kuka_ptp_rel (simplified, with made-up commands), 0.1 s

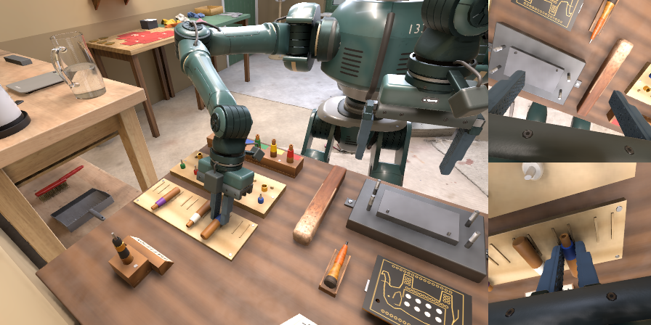R joints 100 47 -112 95 -102 66 -114, 552 -260 23, 30 -7 -95, 24 97 0, 16. L joints 107 18 -88 82 -75 99 -114, 479 42 200, 0 0 -100, 0 -100 0, 110. Torso joints 300. Base. Camera 870 -54 455, -72 -32 -61, -37 93 -5

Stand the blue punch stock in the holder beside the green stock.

R: PTP_REL {A1 1.55, A2 1.66, A3 0.34, A4 0.68, A5 3.84, A6 0.77, A7 0.05}
R: GRIP(0.5)
L: PTP_REL {A1 -0.26, A2 0.08, A3 -0.15, A4 0.32, A5 -0.20, A6 -0.30, A7 0.15}
SET_torso({t1 3.2})
